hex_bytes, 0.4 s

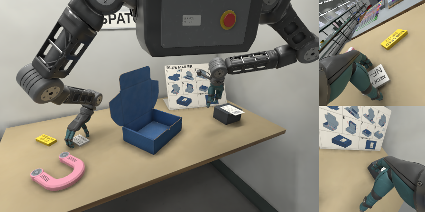R 274 423 921, -12 99 -9, 50 14 85, 96, tips 15 -12 123, 24 106 124, 6 106 125, -10 41 66. L -403 563 792, -1 100 0, 59 1 81, 85, tips 15 3 125, 21 -97 126, 4 -97 125, -13 -97 121. Base. Camera 577, 0 43 90, 100 0 0

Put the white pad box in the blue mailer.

80080080080080080000080080080080080080080080080080080080080080380080080080038B80678F80C80082980D7F8831806800800800800800800
